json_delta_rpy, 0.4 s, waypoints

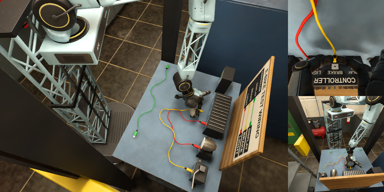R 669 -97 44, 47 -15 -87, 37 93 4, 6, tips 0 -19 157, 30 128 154, 0 10 159, -30 127 155. Base. Camera 409 -576 1038, -7 50 -86, 100 4 -5

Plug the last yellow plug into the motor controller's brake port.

{"arm": {"position": {"x": 16.4, "y": -5.6, "z": 5.3}, "rotation": {"roll": 0.4, "pitch": -0.9, "yaw": 1.3}, "grip": 0.00, "thumb": {"thumb_x": 0.0, "thumb_y": 15.8, "thumb_z": -9.3}, "index": {"index_x": 0.0, "index_y": -0.3, "index_z": 0.3}, "middle": {"middle_x": 0.0, "middle_y": -26.8, "middle_z": -18.5}, "ring": {"ring_x": 0.0, "ring_y": 0.2, "ring_z": -0.2}}}
